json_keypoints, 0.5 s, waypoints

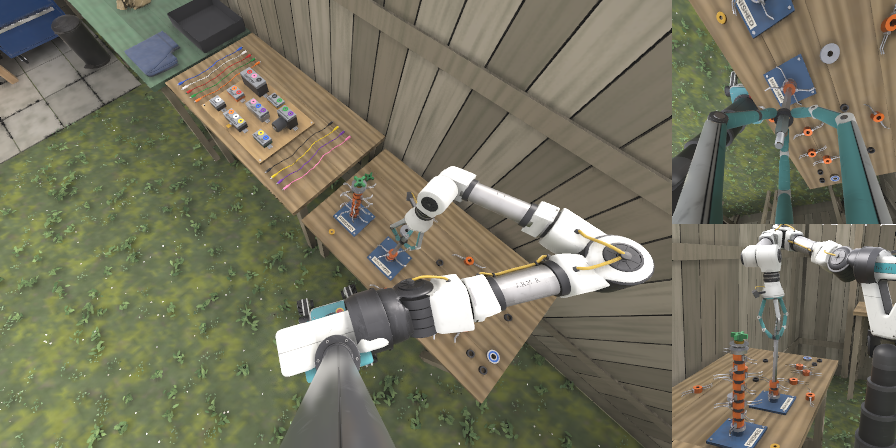R 249 -333 280, -8 9 -99, -48 -88 -4, 24, tips 0 -19 198, 16 9 198, -16 10 198. Base. Camera 45 -24 1163, 35 -9 -93, -27 -96 0
{"arm": {"points": [258.1, -343.8, 399.1, 259.4, -314.0, 280.8, 238.0, -352.9, 279.1], "thumb": [0.0, -18.7, 198.3], "index": [15.7, 9.4, 198.3], "middle": [-15.9, 10.1, 198.4]}, "base": [0.0, 0.0, 0.000]}

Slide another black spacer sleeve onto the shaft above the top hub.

{"arm": {"points": [274.6, -364.0, 265.8, 257.4, -322.2, 153.7, 242.7, -347.7, 150.4], "thumb": [0.0, -10.8, 195.7], "index": [5.4, 2.5, 195.5], "middle": [-3.1, 3.7, 194.7]}, "base": [-0.1, 0.0, 0.000]}
